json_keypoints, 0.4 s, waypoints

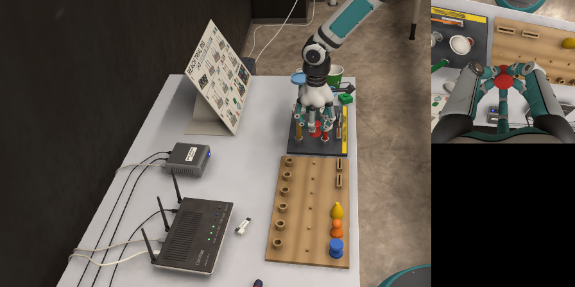R 512 -93 177, 0 0 -100, 70 71 0, 31, tips 0 -22 146, 22 -7 145, 14 20 145, -14 20 146, -22 -7 145. Base. Camera 464 1168 1087, 22 -76 -61, -97 -20 -10
{"arm": {"points": [512.3, -93.7, 296.5, 494.2, -111.6, 176.5, 530.1, -75.3, 176.6], "thumb": [0.0, -22.4, 146.1], "index": [22.3, -7.3, 145.2], "middle": [14.1, 19.7, 145.2], "ring": [-13.8, 19.5, 145.8], "little": [-21.7, -7.2, 145.1]}, "base": [0.0, 0.0, 0.000]}

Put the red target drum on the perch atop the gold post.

{"arm": {"points": [549.3, -167.7, 336.7, 537.8, -181.5, 216.6, 561.7, -153.8, 216.7], "thumb": [0.0, -13.7, 142.0], "index": [12.3, -4.1, 140.2], "middle": [8.1, 11.8, 140.2], "ring": [-6.8, 9.5, 139.8], "little": [-11.9, -4.2, 140.2]}, "base": [-0.1, 0.0, 0.000]}
